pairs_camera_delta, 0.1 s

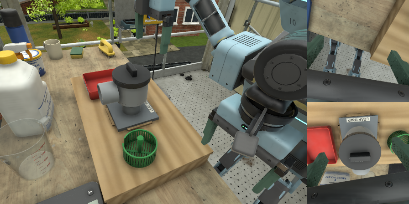R -8 -175 513, -8 76 65, 59 56 -58, 110. L 150 113 346, -8 76 65, -59 -56 58, 110. Base. Camera 530, 8 -76 -65

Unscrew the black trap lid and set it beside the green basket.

R: position x=+0 y=+0 z=+0 rotation rx=-0.1 ry=+0.0 rz=+0.0 | L: position x=+0 y=-1 z=+0 rotation rx=-0.1 ry=+0.0 rz=+0.0 | base forward=+7 left=+3 turn_left=+3.3
